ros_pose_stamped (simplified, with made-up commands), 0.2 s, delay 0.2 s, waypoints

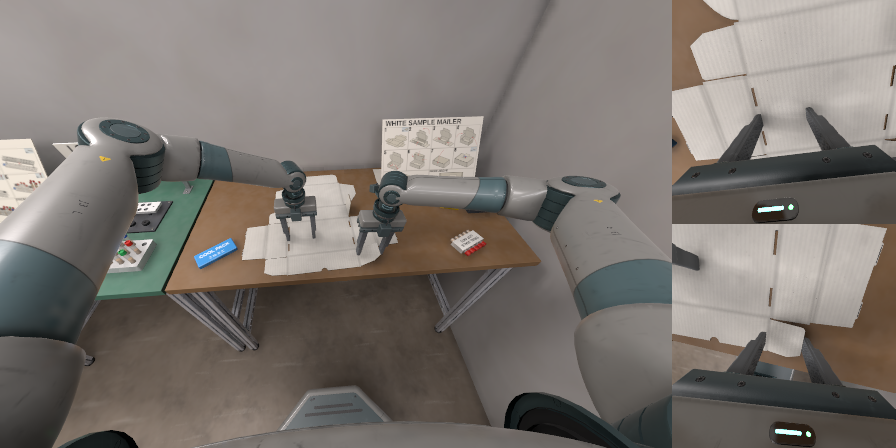R 562 -150 35, 0 12 -99, 6 -99 -12, 66. L 659 84 15, 0 0 -100, 6 -100 0, 81. Base. Head -4 47. Camera 130 -8 645, 67 -5 -74, -7 -100 0
right_pose: {position: {x: 0.5622, y: -0.1503, z: 0.0348}, orientation: {x: -0.998, y: -0.028, z: 0.000, w: 0.062}}
right_gripper: {position: 0.0661}
left_pose: {position: {x: 0.6591, y: 0.0840, z: 0.0148}, orientation: {x: -1.000, y: -0.029, z: -0.002, w: 0.001}}
left_gripper: {position: 0.0806}
base: {forward: 0.0000, left: 0.0000, turn_left: 0.000}
head: {pan: -0.070, tilt: 0.828}

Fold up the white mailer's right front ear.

right_pose: {position: {x: 0.5607, y: -0.1040, z: 0.0643}, orientation: {x: -0.997, y: -0.030, z: 0.001, w: 0.068}}
right_gripper: {position: 0.0637}
left_pose: {position: {x: 0.6591, y: 0.0840, z: -0.0002}, orientation: {x: -1.000, y: -0.029, z: -0.002, w: -0.001}}
left_gripper: {position: 0.0804}
base: {forward: -0.0004, left: -0.0002, turn_left: 0.001}
